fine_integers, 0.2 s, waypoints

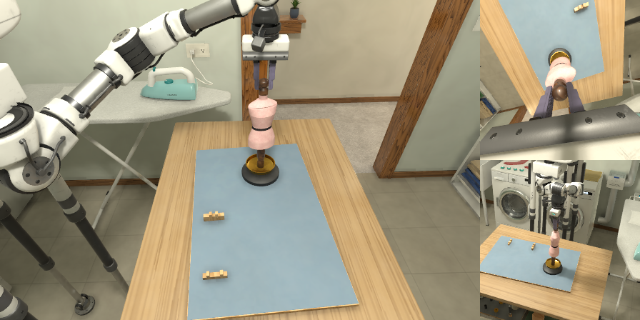R 737 298 339, 0 1 -100, -100 -4 0, 26. Base. Camera 728 -407 680, -6 75 -65, 100 7 -2
73725,29846,33909,-22597,21786,70,2551,0,0,0

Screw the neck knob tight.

73806,29881,33836,-15593,27230,55,1,-20,-4,-1
